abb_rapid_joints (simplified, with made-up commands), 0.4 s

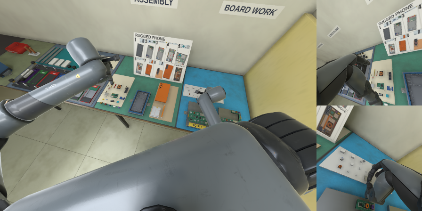R joints -25 16 6 115 -8 -65 47, 381 -468 42, 0 -1 -100, 67 -74 1, 0, tips 17 35 107, 25 56 109, 6 44 65, -13 41 58. L joints 56 52 -59 118 39 -83 74, 582 78 268, 0 0 -100, -100 0 0, 96, tips 17 13 122, 29 -106 123, 6 -107 125, -18 -107 121. Torso joints 761. Base. Camera 111 -22 677, 45 -16 -88, -34 -94 0
T_ROB_R: MoveAbsJ [-24.9,16.2,6.5,115.4,-7.7,-65.4,47.5], v10, fine, tool0;
T_ROB_R: g_MoveTo 0.0;
T_ROB_R: Set_thumb [17.3,35.1,107.2];
T_ROB_R: Set_index [24.7,55.5,108.7];
T_ROB_R: Set_middle [5.6,43.6,65.5];
T_ROB_R: Set_ring [-13.3,40.5,58.0];
T_ROB_L: MoveAbsJ [55.6,51.7,-59.1,118.2,38.6,-83.4,74.0], v10, fine, tool0;
T_ROB_L: g_MoveTo 96.0;
T_ROB_L: Set_thumb [16.9,12.6,122.0];
T_ROB_L: Set_index [29.1,-106.0,123.5];
T_ROB_L: Set_middle [5.6,-106.9,124.6];
T_ROB_L: Set_ring [-18.0,-107.0,121.0];
Set_torso [760.5];
Set_base [0.0,0.0,0.0];

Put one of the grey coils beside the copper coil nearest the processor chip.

T_ROB_R: MoveAbsJ [-35.7,13.3,-5.1,125.4,-17.8,-65.2,53.7], v300, fine, tool0;
T_ROB_R: g_MoveTo 0.3;
T_ROB_R: Set_thumb [18.2,39.0,105.3];
T_ROB_R: Set_index [24.7,51.8,106.8];
T_ROB_R: Set_middle [5.6,44.5,64.2];
T_ROB_R: Set_ring [-13.4,43.1,56.7];
T_ROB_L: MoveAbsJ [55.7,51.7,-59.0,118.3,38.6,-83.5,74.0], v10, fine, tool0;
